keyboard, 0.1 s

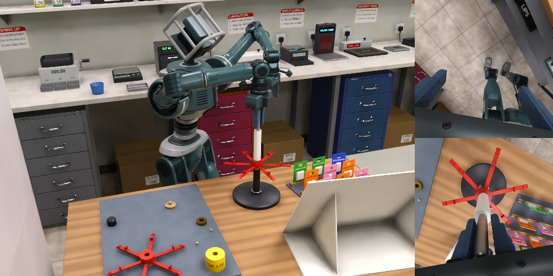R 172 582 1369, -1 100 0, 60 0 80, 22. L 295 662 1870, 0 100 0, -53 0 -85, 110. Base. Camera 907, -1 42 91, 100 3 0

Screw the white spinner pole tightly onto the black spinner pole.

R> q12
